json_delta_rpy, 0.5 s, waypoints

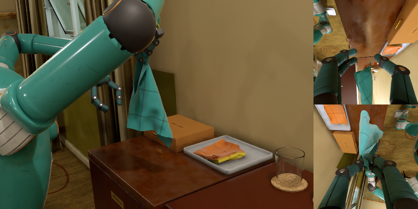R 439 -91 391, 15 47 -87, -98 -1 -18, 0, tips 0 -5 146, 12 5 147, -12 3 147. L 440 187 193, 15 -57 -81, 98 2 17, 40, tips 0 29 146, 12 -28 147, -12 -28 147. Base. Camera -47 -993 520, 48 84 -26, 86 -51 -7

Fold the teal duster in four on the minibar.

{"right": {"position": {"x": 0.1, "y": 0.3, "z": -0.3}, "thumb": {"thumb_x": 0.0, "thumb_y": 17.8, "thumb_z": -9.6}, "index": {"index_x": 0.0, "index_y": -12.8, "index_z": -5.9}, "middle": {"middle_x": 0.0, "middle_y": -13.2, "middle_z": -6.5}}, "left": {"position": {"x": 0.1, "y": -0.2, "z": 0.1}, "rotation": {"roll": -0.1, "pitch": -0.2, "yaw": -0.1}, "thumb": {"thumb_x": 0.0, "thumb_y": 0.1, "thumb_z": 0.0}, "index": {"index_x": 0.0, "index_y": -0.1, "index_z": -0.1}, "middle": {"middle_x": 0.0, "middle_y": -0.1, "middle_z": -0.1}}, "base": {"forward": -11.3, "left": 57.0, "turn_left": 0.0}}
